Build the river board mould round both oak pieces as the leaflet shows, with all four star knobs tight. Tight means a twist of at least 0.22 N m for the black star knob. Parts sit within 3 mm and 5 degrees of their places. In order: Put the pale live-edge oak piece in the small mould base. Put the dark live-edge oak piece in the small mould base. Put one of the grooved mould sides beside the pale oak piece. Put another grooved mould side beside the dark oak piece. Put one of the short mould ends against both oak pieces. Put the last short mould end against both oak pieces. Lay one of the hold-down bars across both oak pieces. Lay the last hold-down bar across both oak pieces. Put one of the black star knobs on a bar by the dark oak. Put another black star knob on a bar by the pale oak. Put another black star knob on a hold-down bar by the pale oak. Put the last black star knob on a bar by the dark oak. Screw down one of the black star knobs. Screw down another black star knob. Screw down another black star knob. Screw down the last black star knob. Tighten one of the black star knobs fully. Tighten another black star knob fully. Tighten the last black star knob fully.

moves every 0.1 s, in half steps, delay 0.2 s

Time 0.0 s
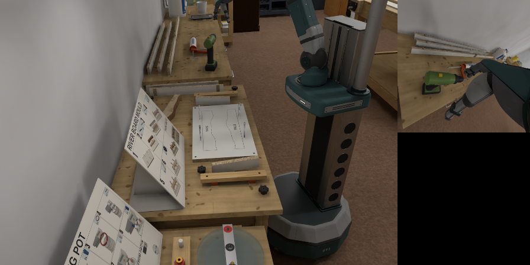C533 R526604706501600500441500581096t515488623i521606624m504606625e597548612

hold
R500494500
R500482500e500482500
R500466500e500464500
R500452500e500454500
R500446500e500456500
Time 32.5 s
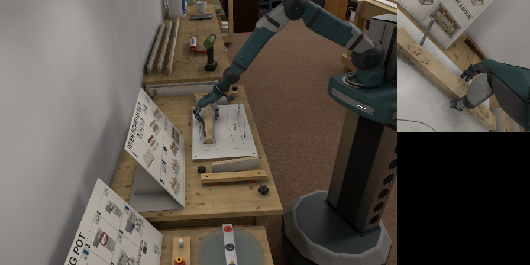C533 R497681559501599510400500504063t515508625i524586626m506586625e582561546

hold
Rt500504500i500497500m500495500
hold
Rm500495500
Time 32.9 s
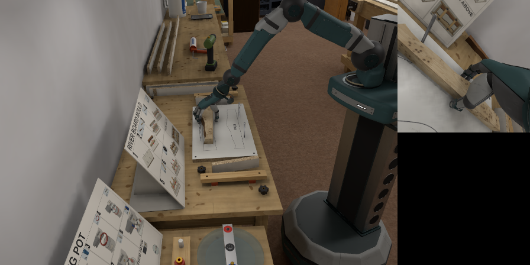C533 R497682559501599510400500504062t515508625i524586626m506586625e581561546

Rt500504500i500496500m500495500
Rt500504500m500495500
Ri500496500m501500500
Rt500504500i500495500m500501500
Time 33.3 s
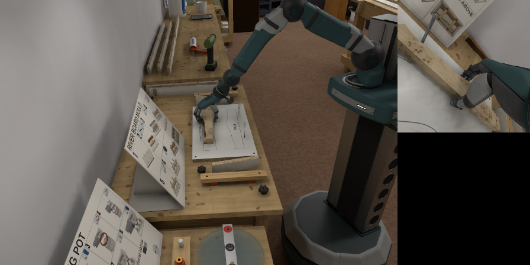C533 R497682559501599510400500504052t516513625i524581626m506580625e581561546

Rt500499500i500494500
Ri500494500
Rt500504499i499497499m500497499
Rt500515498i499493499m500493499
Rt501526495i499489497m500488497
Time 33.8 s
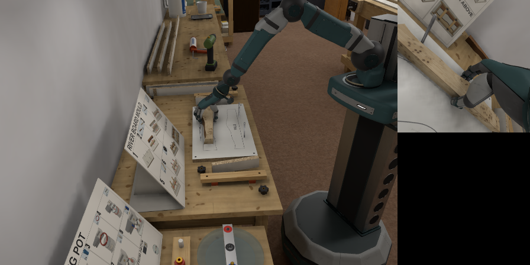C533 R497682559501599510400500504050t515513625i524576626m506581625e581561546

R501500502t502527494i499486497m500488497
Rt502527494i498485497m500487497
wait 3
R503484500
R508468497
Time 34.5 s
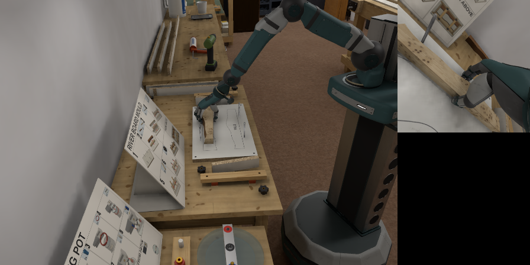C533 R497682559501599510400500504046t515516624i524575625m507578625e581561546

R520454493
R532446486
R549440479500498500500
R563438474500496500500
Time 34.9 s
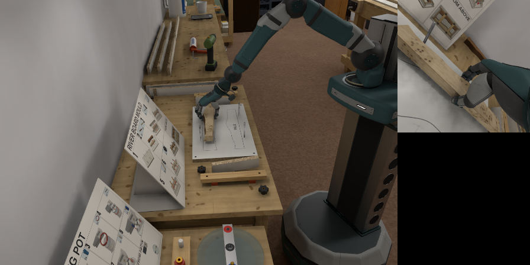C533 R500675558500599510400500504045t515516624i523575625m507578625e586553544

R570440471502496499500
R570446471502496499500
R565456474500496497500
R558466477500496497500
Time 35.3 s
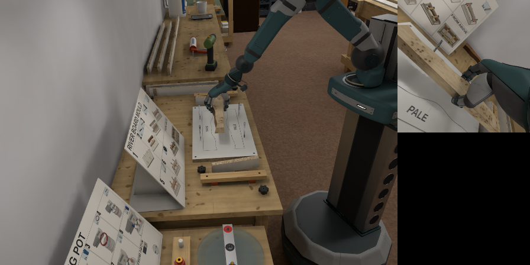C533 R514662552500599511400499502045t515516624i523575625m507578625e599540541

R543482481
R529498486500498500500
R515504494
hold
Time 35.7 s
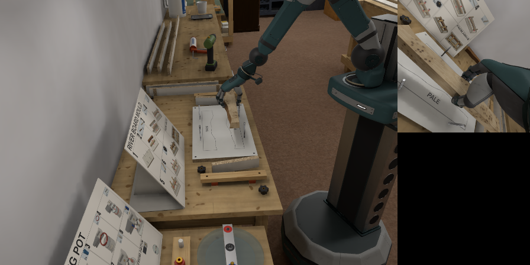C533 R525657548500599511400500499045t515516624i523575625m507578625e607534539

R500498500
hold
R500502500
R500520500500498500500
R500542497503498500500
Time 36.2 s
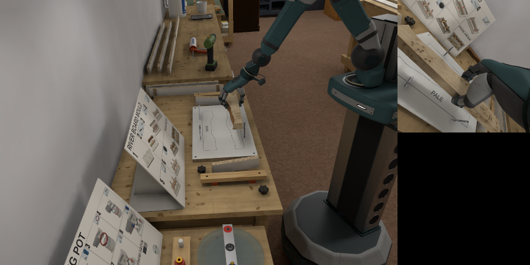C533 R526658547500599511400500499045t515516624i523575625m507578625e607534539

R500562497502496503500
R500574497502496503500
R500566500
R500548500501498502500
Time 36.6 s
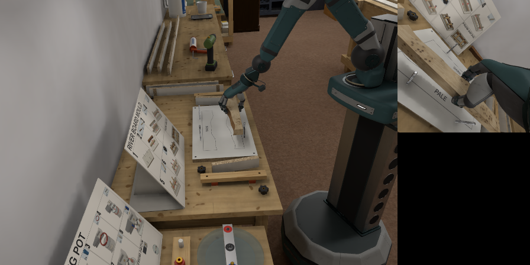C533 R526668547498599512400499497045t515517624i523575625m507578625e598541540

R502524499
hold
hold
hold
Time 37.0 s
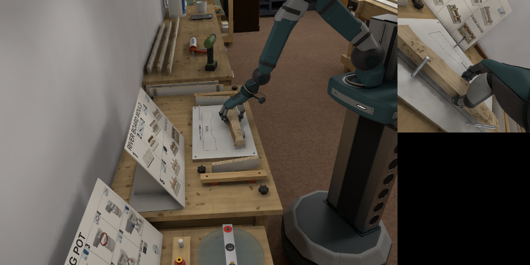C533 R525677547497599513400498496045t515516624i523575625m507578625e593545540

R503506500t502527494i500487498m499488497
R506514501501500502500
R506516501
R503512500
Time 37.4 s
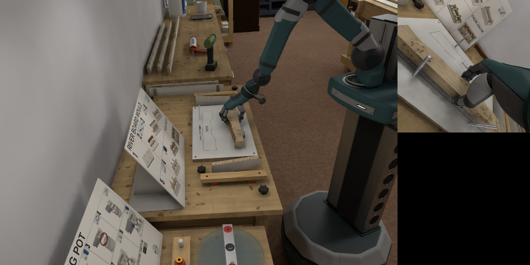C533 R526678547497599513400497496045t515517624i524575626m506578625e592546540

R501510502
R501510502
hold
hold
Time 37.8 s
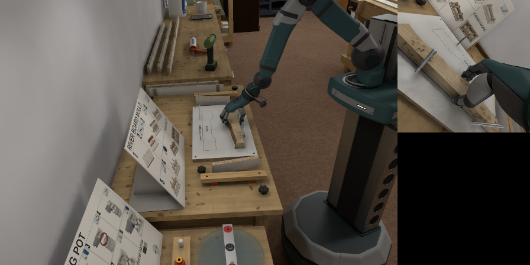C533 R526681547496599514400497496045t515517624i525575626m506578625e591548541

R500502500t501520496i499490498m499491498
Rt500507499i500497499m500497499
Rt500499500i500501500m500501500
Rt500497500i500503500m500503500
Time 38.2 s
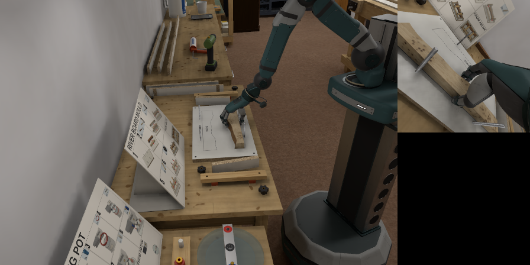C533 R526681547496599514400497496045t515516624i525575625m506578625e590548541

Rt500495500i500505500m500505500
Rt500494500i499509500m500508500
Ri499506500m500505500
Rt500498500m500501500
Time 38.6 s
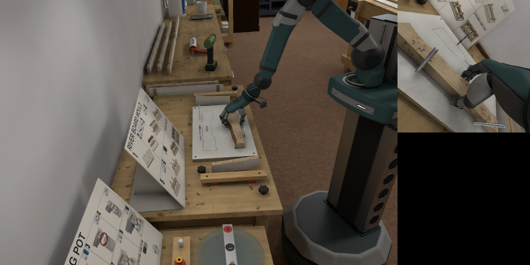C533 R526681547496599514400497496055t515511625i525581625m506583625e590548541

R500498500
R500488500t500501500i500499500
R501474502
R501462502
